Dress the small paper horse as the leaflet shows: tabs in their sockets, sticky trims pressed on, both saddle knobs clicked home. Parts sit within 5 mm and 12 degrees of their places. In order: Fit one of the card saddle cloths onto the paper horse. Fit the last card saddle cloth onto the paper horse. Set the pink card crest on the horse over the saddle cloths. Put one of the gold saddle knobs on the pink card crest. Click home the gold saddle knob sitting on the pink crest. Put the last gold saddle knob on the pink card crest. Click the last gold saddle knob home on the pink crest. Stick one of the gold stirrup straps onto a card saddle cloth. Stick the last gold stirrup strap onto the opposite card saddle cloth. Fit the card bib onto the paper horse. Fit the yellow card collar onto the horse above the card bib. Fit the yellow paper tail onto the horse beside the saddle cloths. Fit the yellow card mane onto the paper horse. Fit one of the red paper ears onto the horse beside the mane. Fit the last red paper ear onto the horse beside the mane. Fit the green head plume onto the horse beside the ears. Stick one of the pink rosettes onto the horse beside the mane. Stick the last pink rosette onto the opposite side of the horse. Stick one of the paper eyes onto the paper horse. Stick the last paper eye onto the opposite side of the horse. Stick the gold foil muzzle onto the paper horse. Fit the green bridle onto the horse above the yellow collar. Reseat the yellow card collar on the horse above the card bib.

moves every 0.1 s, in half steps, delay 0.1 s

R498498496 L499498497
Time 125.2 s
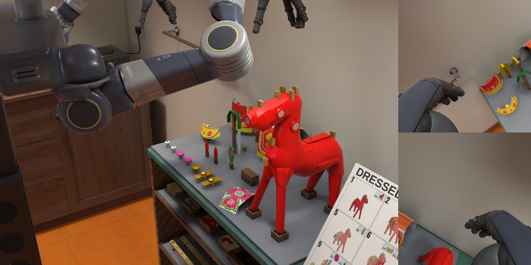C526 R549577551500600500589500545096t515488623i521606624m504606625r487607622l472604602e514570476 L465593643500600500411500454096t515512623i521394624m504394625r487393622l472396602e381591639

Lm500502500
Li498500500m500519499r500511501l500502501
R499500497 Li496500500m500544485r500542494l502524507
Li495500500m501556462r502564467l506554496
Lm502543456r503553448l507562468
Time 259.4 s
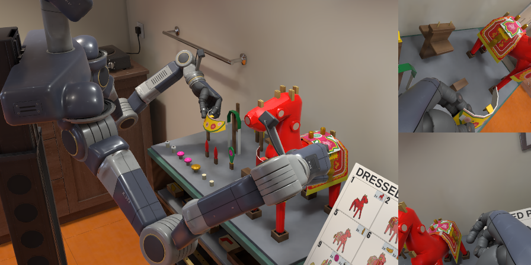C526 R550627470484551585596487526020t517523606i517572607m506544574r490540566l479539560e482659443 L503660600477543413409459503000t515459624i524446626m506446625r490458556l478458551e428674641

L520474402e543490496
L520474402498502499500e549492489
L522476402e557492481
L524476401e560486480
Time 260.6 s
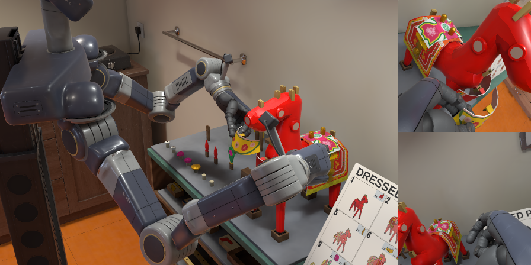C526 R550628470484551585596487526020t517523606i517572607m506544574r490540566l479539560e482658443 L524645535478542412409459503000t515459624i524446626m506446625r490458556l478458551e466661626

L558484485
L550494508
L538498513
L522498510e508488502
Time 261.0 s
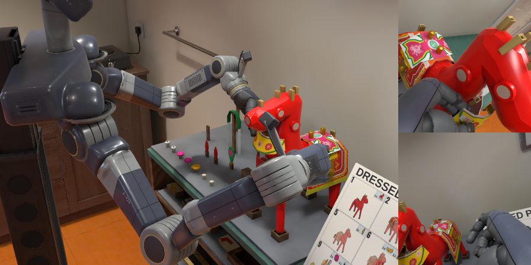C526 R550628470484551585596487526020t517523606i517572607m506544574r490540566l479539560e482658443 L537641529481541411409459500000t515459624i524446626m506446625r490458556l478458551e474654620

L507498506501498498500
hold
L498498501
hold
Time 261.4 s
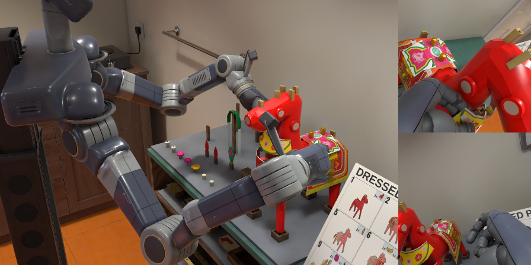C526 R550628470484551585596487526020t517523606i517572607m506544574r490540566l479539560e482659443 L540641530482541411408460499000t515459624i524446626m506446625r490458556l478458551e475653620

L498500501498498501500
L495500503492494500500
L493502504488490499500
L493502504487490501500
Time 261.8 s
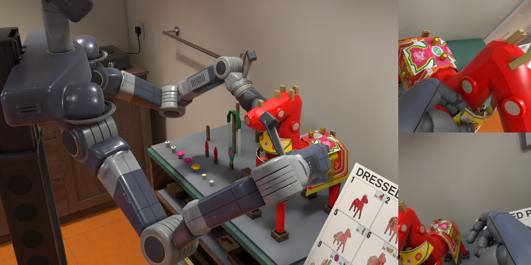C526 R550628470484551585596487526020t517523606i517572607m506544574r490540566l479539560e482659443 L540641530485538409408460498000t515459624i524446626m506446625r490458556l478458551e474654620

L495500505491492502500
hold
L498502501
L496508499
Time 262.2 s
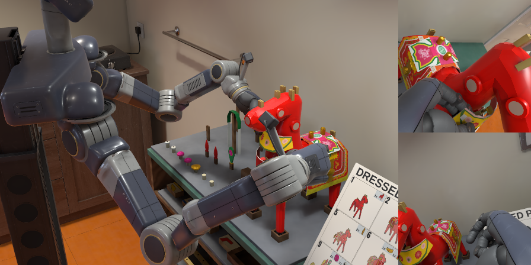C526 R550627470484551585596487526020t517523606i517572607m506544574r490540566l479539560e482659443 L540641531490533406409459496000t515459624i524446626m506446625r490458556l478458551e471658621

L496512501
L498510501
L498506501
L498502501t500492498i499505498m500503499r500499500
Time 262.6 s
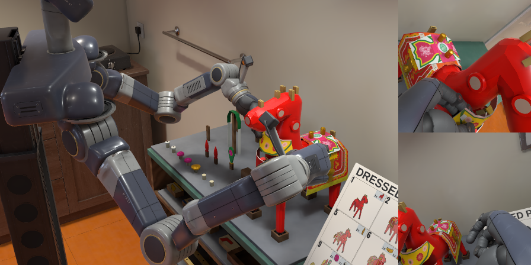C526 R550627470484551585596487526020t517523606i517572607m506544574r490540566l479539560e482659443 L540644530489533406409459496000t515459624i524446626m506446625r490458556l478458551e470659621

hold
hold
hold
hold
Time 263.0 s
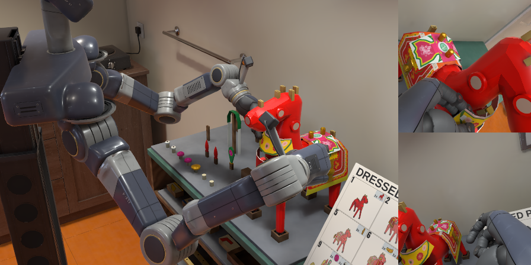C526 R550628470484551585596487526020t517523606i517572607m506544574r490540566l479539560e482659443 L540644530489533406409459496000t515459625i524446625m506445626r490457556l478458551e470660621

L497498503
L496498505
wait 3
Lt500496499i499503499m500502499
Lt500499500i500501500m500501500
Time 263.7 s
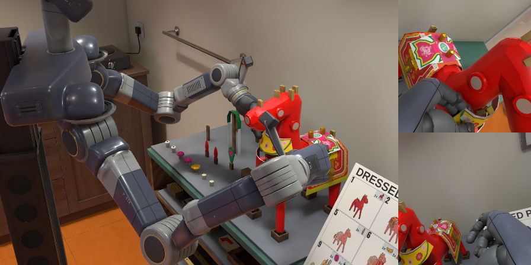C526 R550628470484551585596487526020t517523606i517572607m506544574r490540566l479539560e482659443 L539644531489533406409459496000t515459625i524446625m506445626r490457556l478458551e470660621

Lt500501500i500498500m500498500
Lt500503500i500497500m500497500
Lt500504500i500496500m500496500
Li500496500m500496500
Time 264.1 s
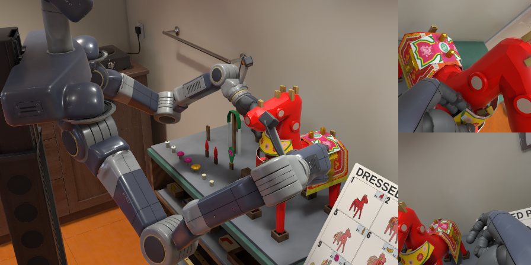C526 R550628470484551585596487526020t517523606i517572607m506544574r490540566l479539560e482659443 L539644531489533406409459496002t515460625i524444626m506444626r490457556l478458551e470660621

Lt500503500i500498500m500499500r500502503l500500502
Lr500502506l501502505
Lr500501505l501503506
Lr500500503l500501503
